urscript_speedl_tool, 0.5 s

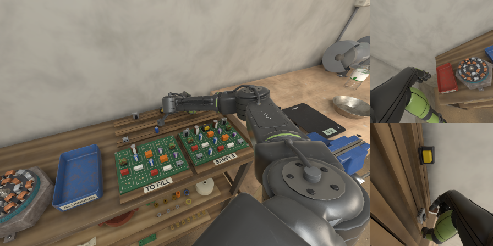R 33 515 656, 70 64 31, -40 0 92, 28, tips 15 17 124, 15 76 125, 6 43 74, -10 40 66, -22 39 60. L -569 215 0, 0 100 0, 66 0 -75, 96, tips 15 12 123, 21 -106 124, 4 -106 125, -13 -107 122, -28 -104 102. Base. Head -42 43. Camera 545, 0 69 73, 100 0 0

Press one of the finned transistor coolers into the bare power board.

speedl(in_tool([0.024, 0.003, 0.019, 0.01, -0.02, 0.05]), a=5) # right
rq_move(181) # right
set_thumb([0.000, 0.000, 0.000]) # right
set_index([0.000, 0.000, 0.000]) # right
set_middle([0.000, 0.000, 0.000]) # right
set_ring([0.000, 0.000, 0.000]) # right
set_little([0.000, 0.000, 0.000]) # right
speedl(in_tool([0.000, 0.000, 0.000, 0.00, 0.00, 0.00]), a=5) # left
rq_move(0) # left
set_thumb([0.000, 0.000, 0.000]) # left
set_index([0.000, 0.000, 0.000]) # left
set_middle([0.000, 0.000, 0.000]) # left
set_ring([0.000, 0.000, 0.000]) # left
set_little([0.000, 0.000, 0.000]) # left
set_base([0.000, 0.000, 0.000])
set_head([0.00, 0.00])
